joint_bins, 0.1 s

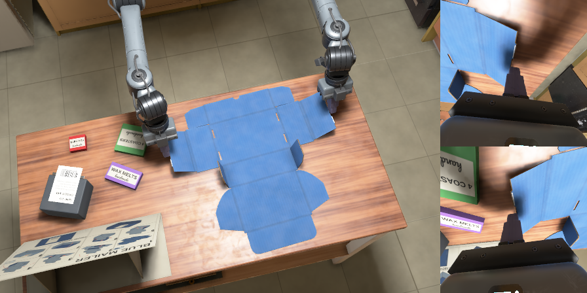R joints -2 5 4 89 -17 -71 13, 474 -285 62, 28 -1 -96, -1 100 -1, 0. L joints -3 5 0 91 -13 -71 15, 465 266 62, 27 2 -96, -2 100 1, 0. Torso joints 786. Base. Camera 1029 -225 1343, -38 8 -92, 25 97 -2

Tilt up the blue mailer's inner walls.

130 131 128 115 130 139 126 0 130 130 128 115 129 139 126 0 128 128 128 128
